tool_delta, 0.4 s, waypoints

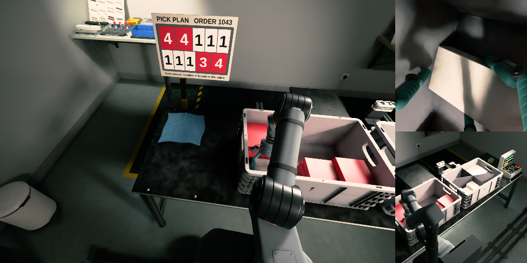R 332 824 415, -7 87 -49, -79 25 56, 105. Base. Head 10 49. Camera 871, 0 75 66, 100 0 0

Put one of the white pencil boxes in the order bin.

R500500501501501500511 B500500500
